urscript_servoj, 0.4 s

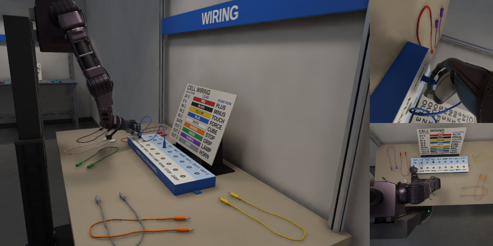R joints 20 25 -93 73 117 57 -127, 400 -87 65, 77 -44 -47, 50 87 0, 2, tips 14 29 90, 17 50 92, 6 37 56, -8 35 48, -18 35 44. Torso joints 935. Base. Camera -30 -1393 481, 45 86 -25, 89 -46 3
servoj([0.3410, 0.4424, -1.6165, 1.2682, 2.0340, 1.0002, -2.2133])
rq_move(247)
set_thumb([0.014, 0.029, 0.090])
set_index([0.017, 0.050, 0.092])
set_middle([0.006, 0.037, 0.056])
set_ring([-0.008, 0.035, 0.048])
set_little([-0.018, 0.035, 0.044])
set_torso([0.935])
set_base([0.000, 0.000, 0.0000])

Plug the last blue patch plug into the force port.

servoj([0.3014, 0.5178, -1.5977, 1.5635, 2.1060, 1.1102, -2.4345])
rq_move(210)
set_thumb([0.014, 0.021, 0.091])
set_index([0.015, 0.058, 0.092])
set_middle([0.006, 0.037, 0.062])
set_ring([-0.008, 0.034, 0.055])
set_little([-0.018, 0.033, 0.048])
set_base([0.000, 0.000, -0.0002])
